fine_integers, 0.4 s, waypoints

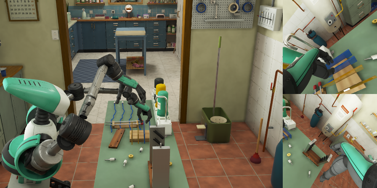R 484 -115 453, 0 0 -100, 100 0 0, 96, tips 15 -12 123, 21 106 124, 4 106 125, -13 107 122, -28 104 102. L 650 303 122, -1 1 -100, -98 21 1, 15, tips 15 -32 124, 24 -62 125, 6 -62 125, -10 -40 65, -21 -40 59. Base. Camera 252 -1363 984, 21 91 -37, 97 -23 -1
48404,-11461,45298,-22203,-22218,12,9600,1494,-1202,12307,2112,10563,12425,394,10631,12533,-1255,10666,12163,-2814,10435,10223,65022,30332,12213,-19735,24432,201,1500,1545,-3202,12388,2359,-6165,12530,595,-6239,12498,-993,-4032,6529,-2145,-3958,5913,0,0,0

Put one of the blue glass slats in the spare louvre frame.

48353,-11465,45275,-22197,-22218,17,9600,1492,-1200,12307,2112,10562,12425,393,10631,12533,-1256,10666,12164,-2814,10435,10224,65157,30383,6595,-19779,24357,64,1885,1527,-2979,12447,2365,-6351,12585,593,-6315,12530,-976,-4037,6607,-2128,-3984,5951,-3,-11,0
